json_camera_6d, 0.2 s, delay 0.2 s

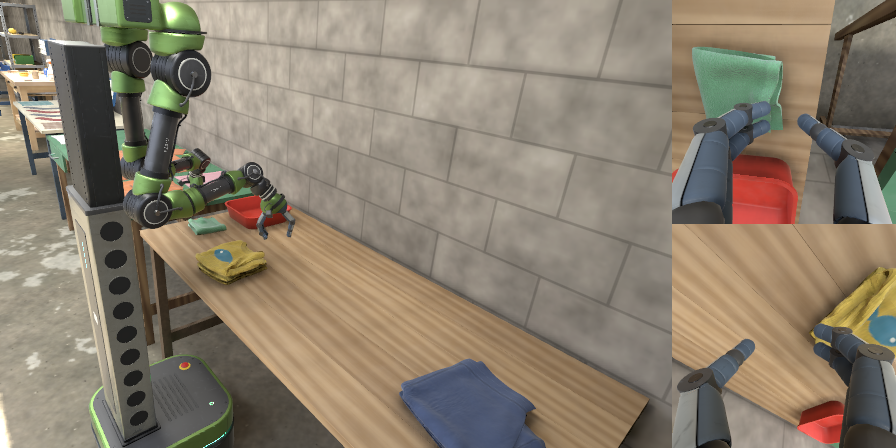R -208 34 1526, 3 88 47, -100 3 1, 65, tips 0 -42 146, 12 40 147, -12 41 147. L -647 -91 2024, -1 95 31, -60 -25 76, 30, tips 0 24 145, 12 -23 147, -12 -23 146. Base. Camera 850, 7 -92 -39
{"right": {"position": [-0.208, 0.034, 1.526], "rotation": [0.009, 0.473, -0.881, -0.999, 0.032, 0.007], "gripper": 0.065, "thumb": [0.000, -0.042, 0.146], "index": [0.012, 0.040, 0.147], "middle": [-0.012, 0.041, 0.147]}, "left": {"position": [-0.647, -0.091, 2.024], "rotation": [-0.799, 0.179, -0.575, -0.602, -0.254, 0.757], "gripper": 0.030, "thumb": [0.000, 0.024, 0.145], "index": [0.012, -0.023, 0.147], "middle": [-0.012, -0.023, 0.146]}, "base": [0.000, 0.000, 0.000]}

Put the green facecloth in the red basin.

{"right": {"position": [-0.208, 0.034, 1.526], "rotation": [0.009, 0.474, -0.881, -0.999, 0.032, 0.007], "gripper": 0.066, "thumb": [0.000, -0.042, 0.146], "index": [0.012, 0.041, 0.147], "middle": [-0.012, 0.041, 0.147]}, "left": {"position": [-0.635, -0.085, 2.010], "rotation": [-0.798, 0.180, -0.575, -0.601, -0.300, 0.741], "gripper": 0.036, "thumb": [0.000, 0.028, 0.145], "index": [0.012, -0.026, 0.147], "middle": [-0.012, -0.026, 0.146]}, "base": [0.000, 0.000, 0.000]}
